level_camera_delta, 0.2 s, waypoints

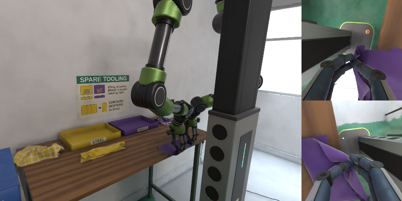R 275 464 1046, 13 98 -16, 62 -21 -76, 0, tips 0 -8 145, 12 3 146, -12 3 147. L 178 464 909, 18 96 -20, -64 27 72, 0, tips 0 6 146, 12 -4 147, -12 -4 147. Base. Camera 1344, 1 21 98, 100 -4 0

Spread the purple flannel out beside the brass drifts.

R502507498500499500500t500526485i500482490m500478488 L502510497500500500501t500474484i500520489m500520489 B500500500
